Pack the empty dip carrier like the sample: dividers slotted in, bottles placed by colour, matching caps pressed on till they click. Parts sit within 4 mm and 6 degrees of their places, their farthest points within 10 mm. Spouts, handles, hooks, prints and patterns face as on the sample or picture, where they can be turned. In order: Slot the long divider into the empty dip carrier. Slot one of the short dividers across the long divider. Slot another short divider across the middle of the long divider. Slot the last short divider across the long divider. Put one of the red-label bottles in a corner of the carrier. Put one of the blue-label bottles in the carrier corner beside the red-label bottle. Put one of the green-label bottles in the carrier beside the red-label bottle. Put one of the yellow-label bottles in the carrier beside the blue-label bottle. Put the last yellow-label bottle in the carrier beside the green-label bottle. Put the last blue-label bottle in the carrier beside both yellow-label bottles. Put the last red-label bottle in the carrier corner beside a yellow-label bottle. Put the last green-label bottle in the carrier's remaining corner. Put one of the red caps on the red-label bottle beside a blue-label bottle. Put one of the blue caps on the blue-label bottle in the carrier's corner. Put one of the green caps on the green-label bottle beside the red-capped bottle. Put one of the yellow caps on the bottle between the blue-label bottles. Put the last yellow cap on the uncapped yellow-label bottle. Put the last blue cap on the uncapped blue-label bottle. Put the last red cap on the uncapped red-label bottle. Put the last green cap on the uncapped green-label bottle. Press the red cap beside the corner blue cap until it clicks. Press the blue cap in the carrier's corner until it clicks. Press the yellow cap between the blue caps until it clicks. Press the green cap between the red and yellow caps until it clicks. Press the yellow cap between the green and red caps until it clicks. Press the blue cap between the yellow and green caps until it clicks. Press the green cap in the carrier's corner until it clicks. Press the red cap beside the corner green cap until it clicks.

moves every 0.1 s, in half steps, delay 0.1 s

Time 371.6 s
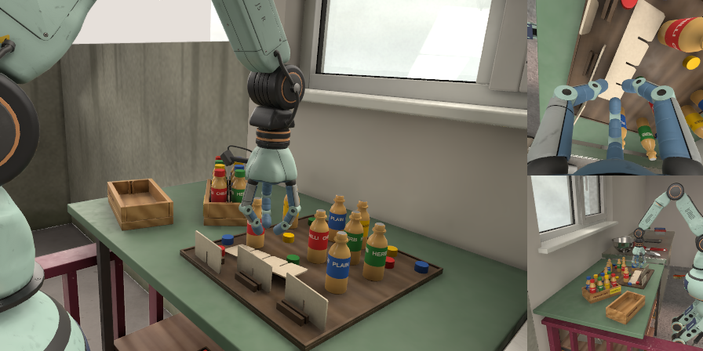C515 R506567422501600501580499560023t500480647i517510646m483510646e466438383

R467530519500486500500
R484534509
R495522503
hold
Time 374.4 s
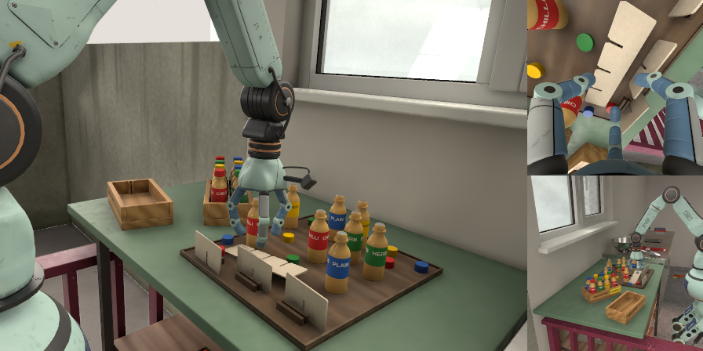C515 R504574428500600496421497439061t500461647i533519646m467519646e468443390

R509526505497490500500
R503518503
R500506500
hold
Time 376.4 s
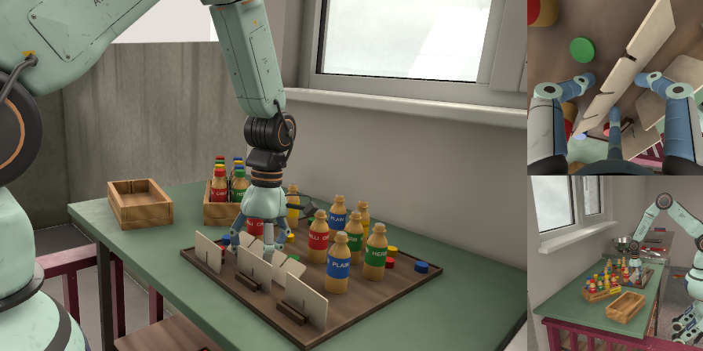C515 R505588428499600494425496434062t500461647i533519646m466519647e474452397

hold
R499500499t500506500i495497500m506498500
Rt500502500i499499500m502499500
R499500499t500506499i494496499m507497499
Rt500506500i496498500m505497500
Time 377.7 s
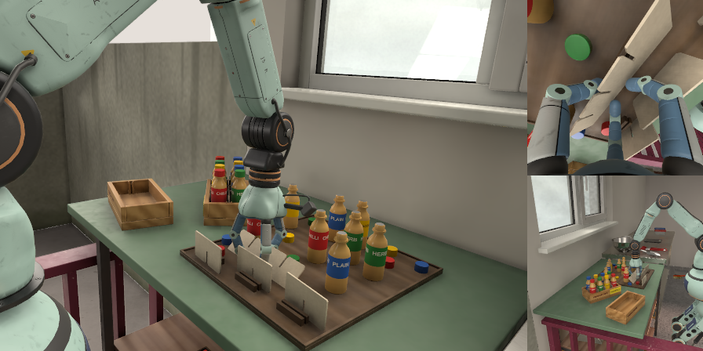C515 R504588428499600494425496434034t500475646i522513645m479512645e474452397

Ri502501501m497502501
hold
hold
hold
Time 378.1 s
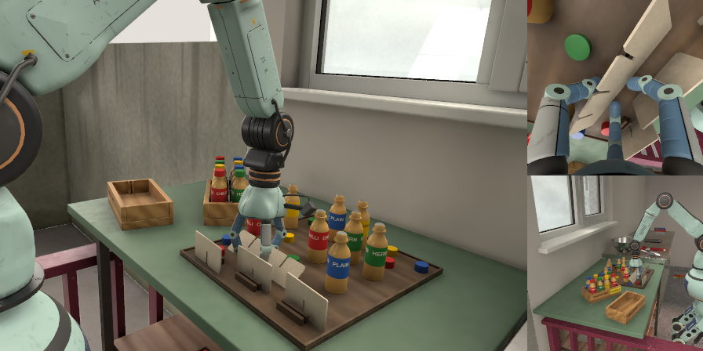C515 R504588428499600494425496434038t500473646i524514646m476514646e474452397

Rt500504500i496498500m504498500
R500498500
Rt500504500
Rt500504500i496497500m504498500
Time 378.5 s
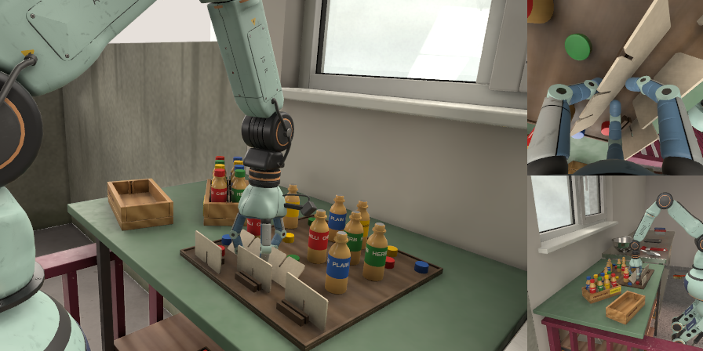C515 R504587428499600494425496434032t500476646i521513646m479512646e474451397

R500498500t500504500i496498500m504498500
R500496500t500504500i496497500m504498500
R499494499t500504500i496497500m504497500
R499492499t500504500i496497500m504497500
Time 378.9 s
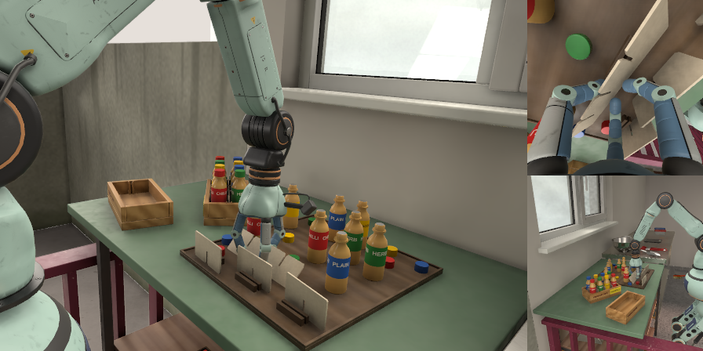C515 R504587427499600494425496434023t500480646i517510646m483510646e474451397

R499492499t500504500i496498500m504497500
R499492499t500504500i496498500m504498500
R497490497t500504500i496498500m504498500
R496490496t500504500i496498500m504498500
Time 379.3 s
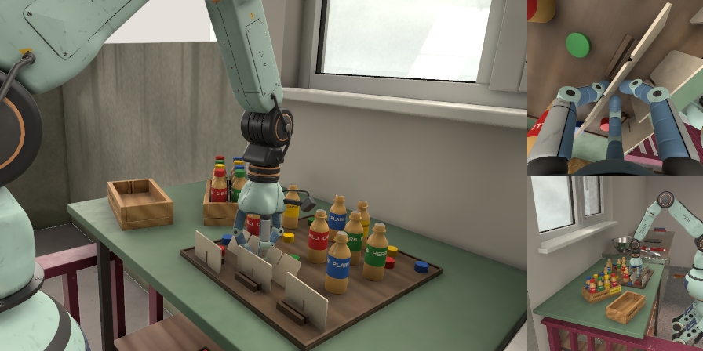C515 R504585427499600494425496434013t500485646i513507647m487507647e473450396

R496488496t500504500i496497500m504497500
R496486496t500504500i496497500m504497500
R496486496t500504500i495497500m505497500
R497486497t500499500i499500500m505497500
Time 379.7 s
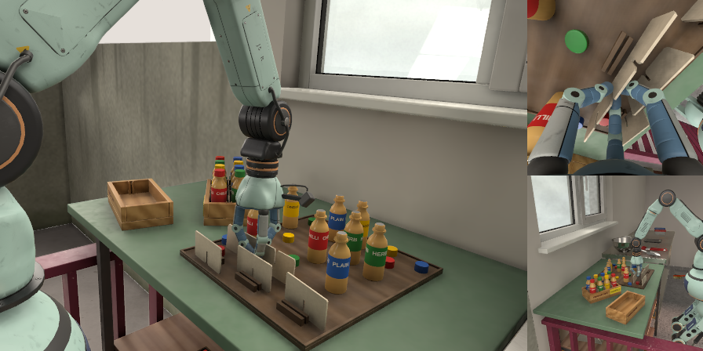C515 R503582426500600494425496434006t500489647i509505647m491505647e471448394

R497486497t500502499i497499498m503498498
R499486499t500506496i493495495m506496495
R500484500t500511495i489492493m510494493
R500484500t500513494i487491492m512492492
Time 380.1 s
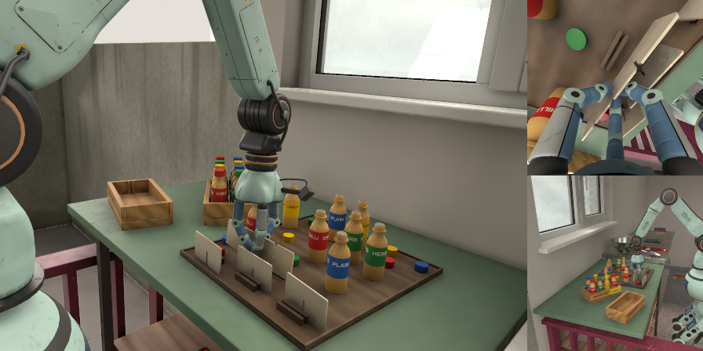C515 R502579426499600494425496434002t500489646i507505646m493504646e470446393

R500490500t500512494
hold
Ri489492492
hold
R499496501t500513493i487490490m514490490
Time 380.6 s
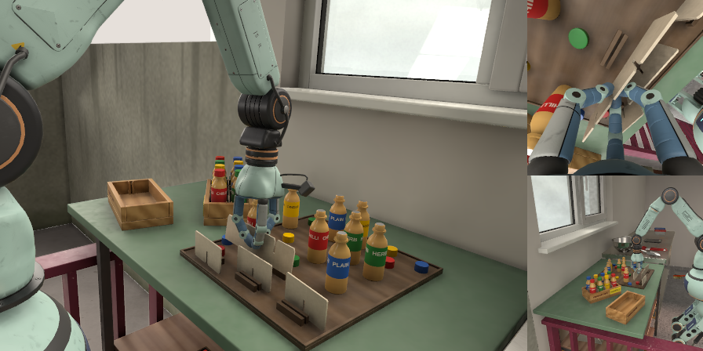C515 R502577426499600494425496434000t500490646i506504646m494504646e469444392

R497476503t500519488i479485483m521486483
R495454506t500521487i478485482m523485481
R478436518500502500500
R461430535500504500500i478485482
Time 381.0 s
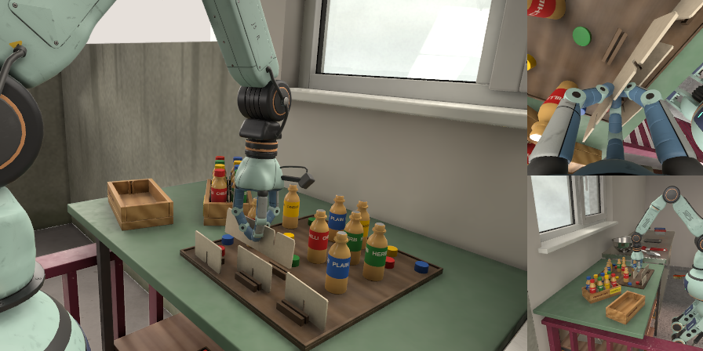C515 R502572426500600494425496434000t500491646i506504646m494504646e466442390

R442442550501504499500
R429458562501506499500
R423474568501506499500
R422486570501506499500
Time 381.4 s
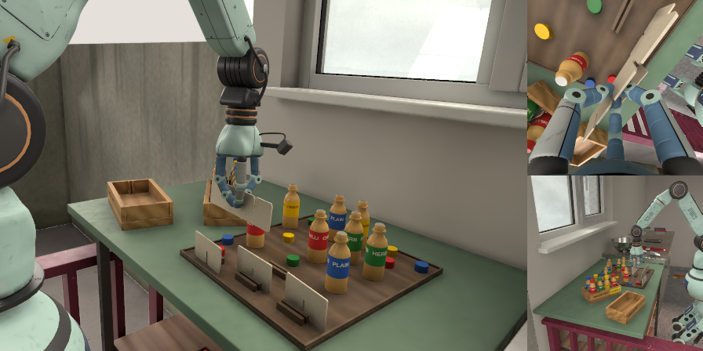C515 R490560437501600495423497436000t500491646i506504646m495504646e457436387

R419492570501506499500
R419492570503506497500i479484482m522484482
R422492570503506497500
R421492571503506500500
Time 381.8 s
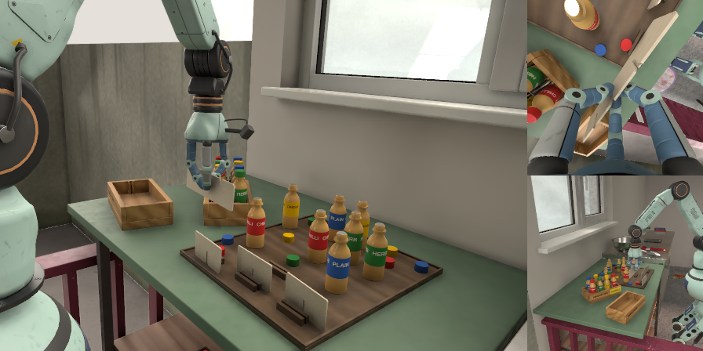C515 R473557452503600496420500440000t500491646i506504646m495504646e450437393

R419492570503506500500
R419492570503506497500
R419492570503506497500
R419492570
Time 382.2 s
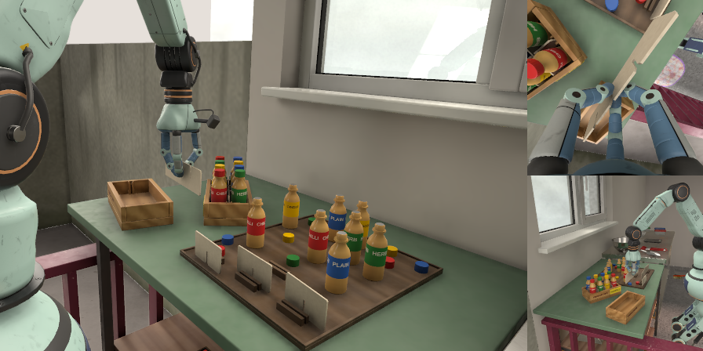C515 R455555467505600497417502444000t500491646i506504646m495503646e443441400

R421492571504504498500
R421494571504506498500
R420500568503506497500
R423512568503506497500i480483482m521484482
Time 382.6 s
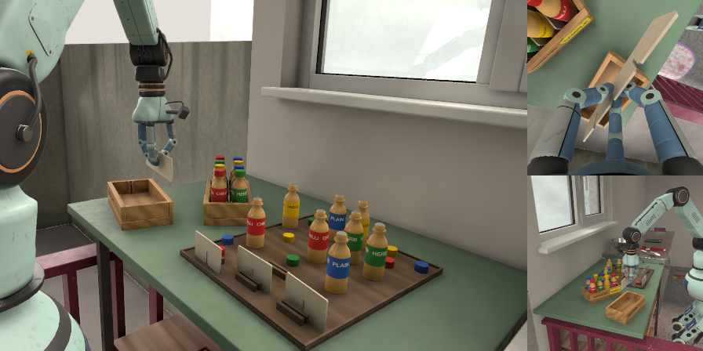C515 R438553483507600498415505447000t500491646i506504646m495503646e436447409

R433530561503506500500
R447544547503504500500
R468550527i476486481m523486481
R487548512
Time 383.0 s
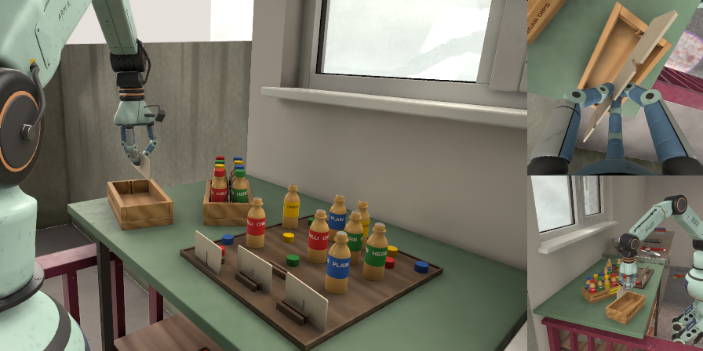C515 R423559496508600499413507450000t500491646i506503646m495503646e428458420

R497528503
R500508500
hold
hold
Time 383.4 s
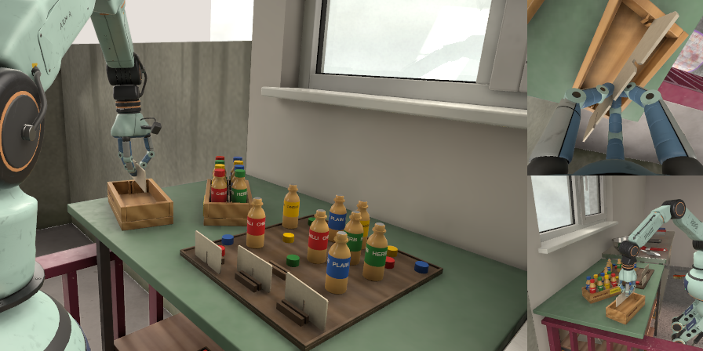C515 R421565498508600500413507451000t500491646i505504646m495504646e427462422

R505512494504502504500
R511524491509502508500
R508524494507500507500
R503518497
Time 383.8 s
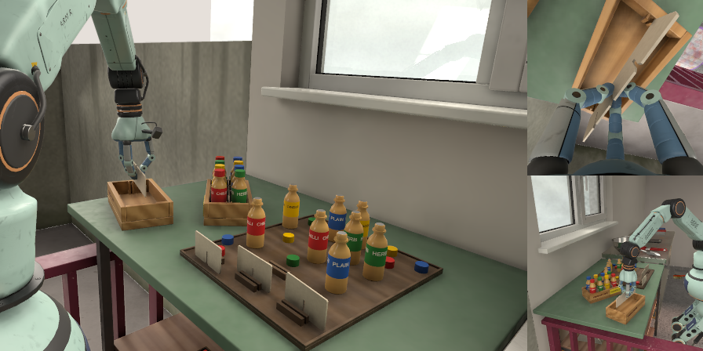C515 R422568497505600503413506452000t500491646i505504646m495504646e428460422

R501512496
R504506493
R502508494497500500500
R500514500494500498500
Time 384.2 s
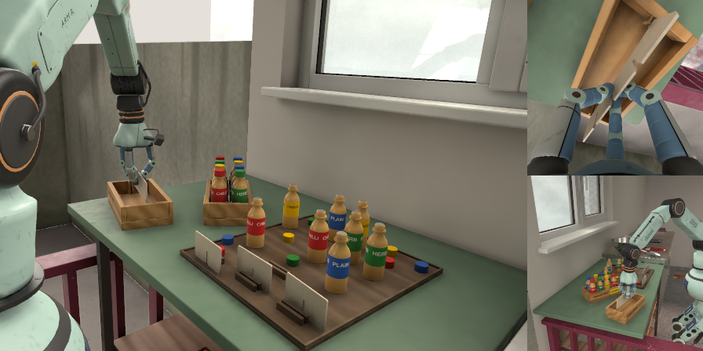C515 R423571496504600504413506451000t500491646i505504645m495504646e429460422

R499524501493500496500
R499530501494500498500t500520488
R499534501
R500534500
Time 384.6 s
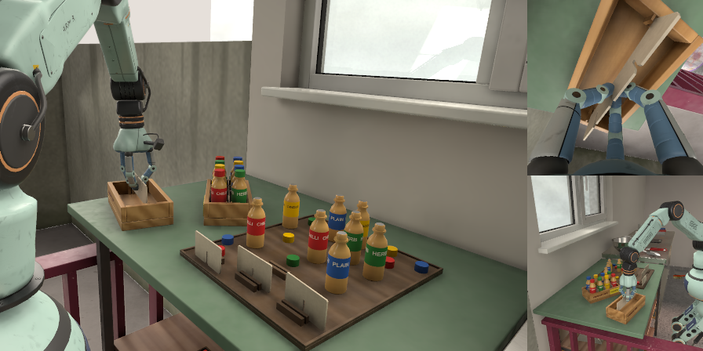C515 R423575496506600500413505451000t500491646i505504645m495504646e428464424

R500530500
R500522500
hold
R500508500
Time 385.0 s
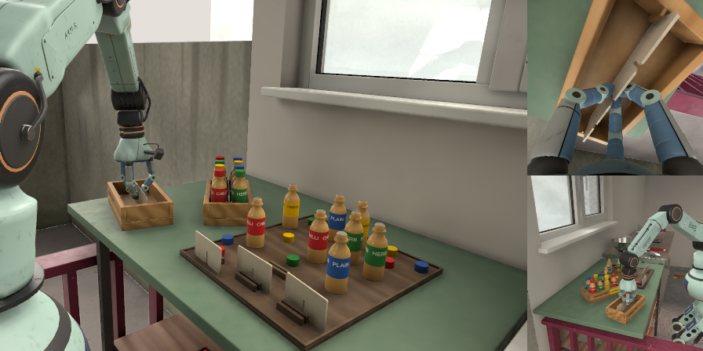C515 R423581496506600500413505451000t500491646i505504645m495504646e428468426

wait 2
R500504500t500510495i487492492m513492492
R500502500t500501500i499500500m501500500
Rt500498500i502501500m498501500
R500502500t500496500i503502500m497502500
R500500500t500490500i509504500m491505500
R500494500t500489500i509504500m491505500
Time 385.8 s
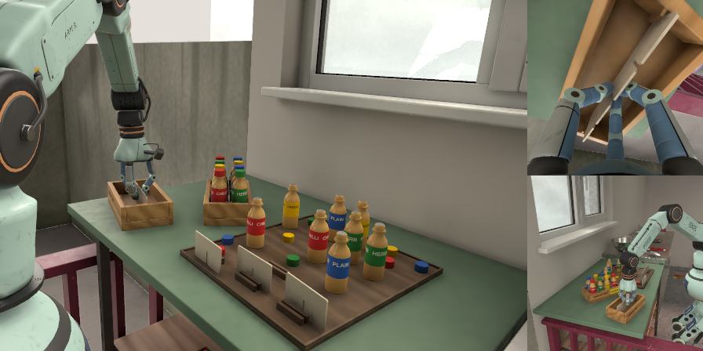C515 R423580496506600500413505451004t500488646i507505646m493505646e428467426

R500478500t500493500i508504500m492504500
R500464500t500498500
R500454500t500501500
R501448499m498500500
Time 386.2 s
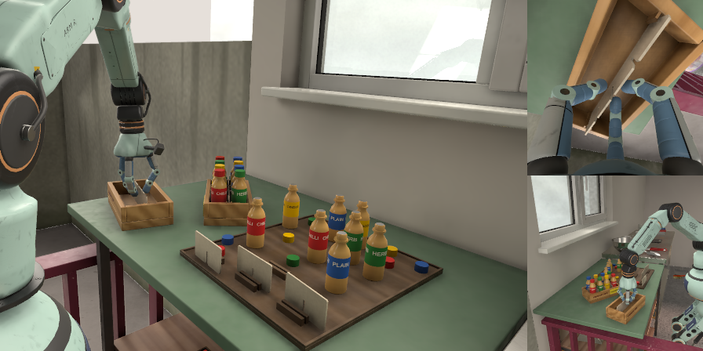C515 R423576496506600500413505451023t500479646i516510646m484510646e428465425

R508442491
R518440476
R534446456500498500500
R552460436499496501500
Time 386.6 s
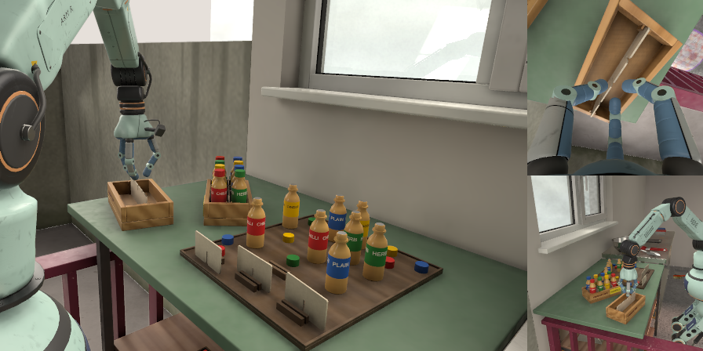C515 R425564494506600500413505451024t500480646i517510646m483510646e429457419

R561476426499494501500
R563490420499494501500
R565498418499496501500
R566500420499496501500
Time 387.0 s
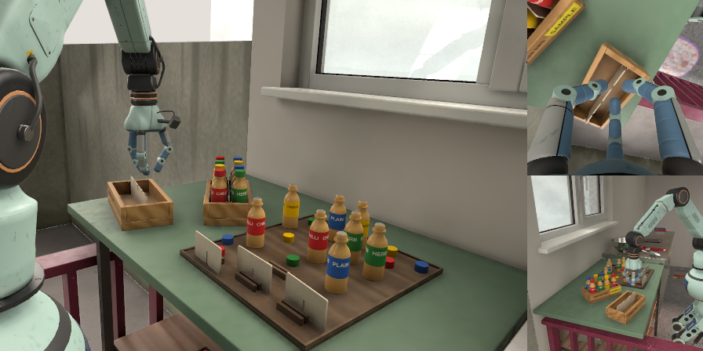C515 R437558478505600500415504448024t500480646i517510646m482510646e436445408

R566502420499496501500
R565502418499494501500
R565502418499494501500
R563502420499496501500
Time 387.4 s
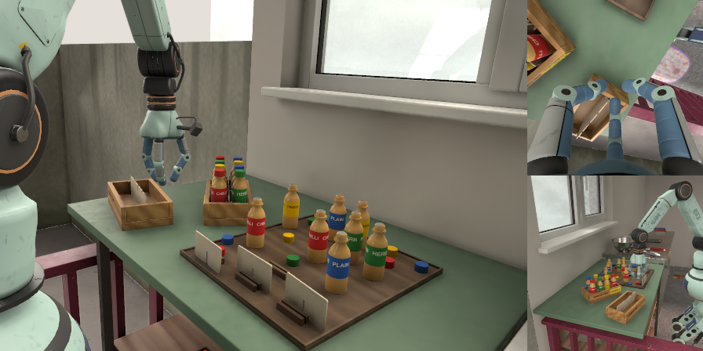C515 R452559458503600501417503444024t500480646i517510646m482510646e444436394

R565504418499496501500
R565506418499494501500
R563512420
R561522426500496500500
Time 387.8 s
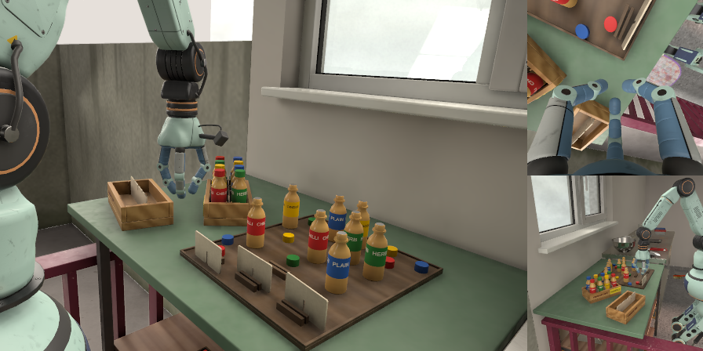C515 R465560443501600501419502441024t500480646i517510646m482510646e447433386

R552540436500496500500
R541552448
R525554469497498500500
R511546488
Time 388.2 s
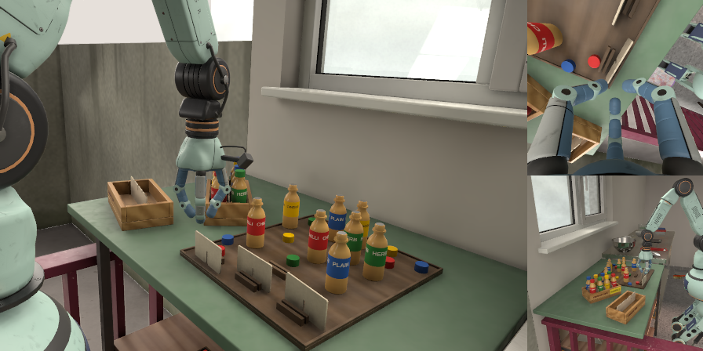C515 R476568428501600501420501439024t500480646i517510646m482510646e453434384

R501526499
R500508500501500499500
hold
hold
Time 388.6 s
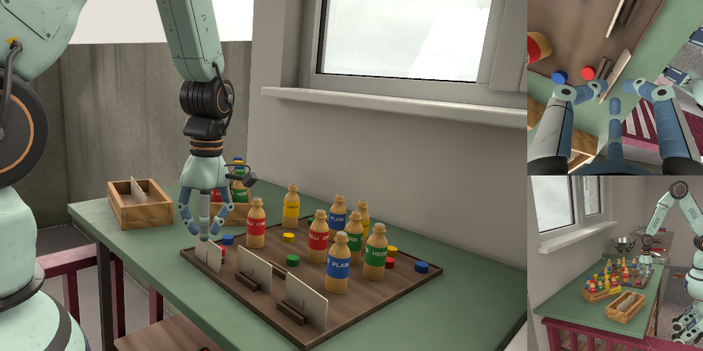C515 R477574427501600500421501439024t500480646i517510646m482510646e456436388

R500514500t500505500i497498500m504498500
R501526501
R501524501t500505500
R500516500500498500500t500505500i497498500m504498500
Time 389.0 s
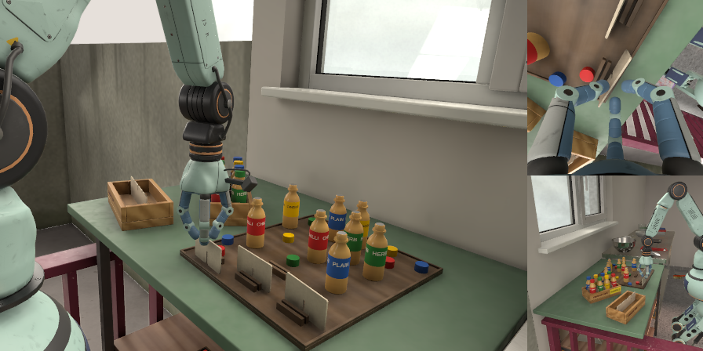C515 R477577427501600500421501439019t500483647i515509646m485509646e457438390

R500510500t500505500i497498500m504498500
R500504500t500505500i497498500
Rt500505500i497498500m504498500
Rt500505500i497498500m504498500
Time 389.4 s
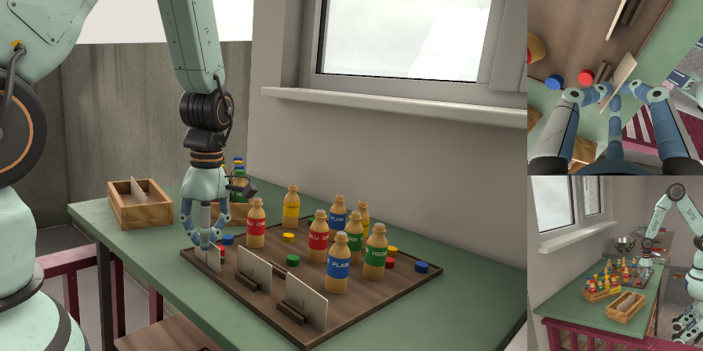C515 R478579427501600500421501438009t500489647i512507646m489507646e458439392

Rt500499500i496498500m500499500
Ri496497500m499500500
Rt500499499i495497499
R500496500i495497500
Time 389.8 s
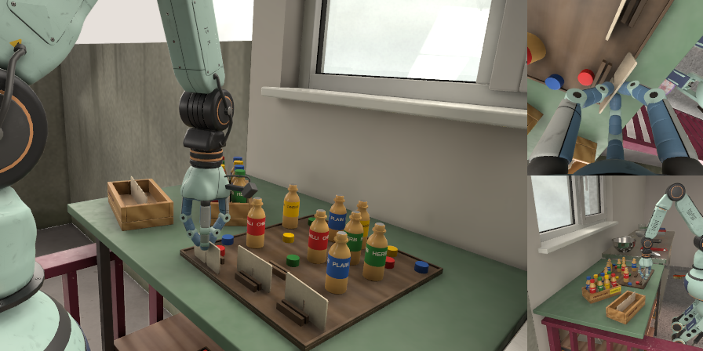C515 R478579427501600500421501438007t500489647i510506647m489506647e458439392

R500480500t500506497i495496496m507496496
R499460501500502500500t500514493i486491490m517490490
R494438510500506500500t500521488i478487482m524486483
R486422522500514500500t500522487i478486482m522486484
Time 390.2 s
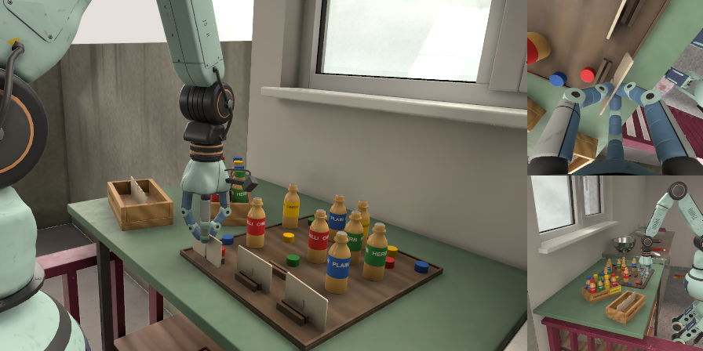C515 R477575427501600501421501439001t500490646i506504646m492505645e456437389

R471426539499524501500m520486484
R459442552499532501500i479485482
R455458562500536500500
R454472564500538500500
